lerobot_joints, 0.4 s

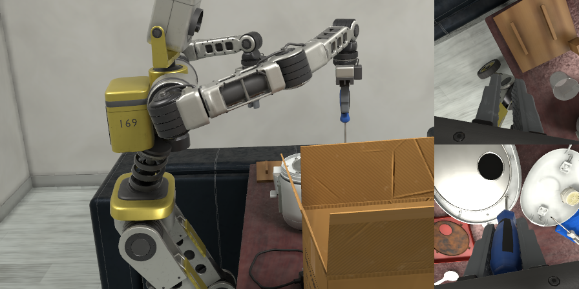R joints 106 -3 -93 52 -76 98 68, 512 29 320, -1 -3 -100, 23 97 -3, 24. L joints 96 96 -87 127 96 -99 74, 290 390 243, -1 0 -100, 69 -73 0, 15. Torso joints 394. Base. Camera 128 -1618 817, 1 94 -33, 100 -4 -7
{"right_j1.pos": 105.9, "right_j2.pos": -2.7, "right_j3.pos": -92.8, "right_j4.pos": 51.9, "right_j5.pos": -75.8, "right_j6.pos": 98.4, "right_j7.pos": 68.3, "right_grip.pos": 22, "left_j1.pos": 96.5, "left_j2.pos": 96.2, "left_j3.pos": -86.5, "left_j4.pos": 126.8, "left_j5.pos": 95.7, "left_j6.pos": -98.7, "left_j7.pos": 74.5, "left_grip.pos": 13, "t1.pos": 394.2, "forward.pos": 0.0, "left.pos": 0.0, "turn_left.pos": 0.0}

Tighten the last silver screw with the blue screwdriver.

{"right_j1.pos": 105.7, "right_j2.pos": -3.2, "right_j3.pos": -92.7, "right_j4.pos": 51.1, "right_j5.pos": -75.9, "right_j6.pos": 98.9, "right_j7.pos": 64.0, "right_grip.pos": 0, "left_j1.pos": 96.5, "left_j2.pos": 96.1, "left_j3.pos": -86.5, "left_j4.pos": 126.7, "left_j5.pos": 95.8, "left_j6.pos": -98.7, "left_j7.pos": 74.5, "left_grip.pos": 13, "t1.pos": 393.8, "forward.pos": 0.0, "left.pos": 0.0, "turn_left.pos": 0.0}
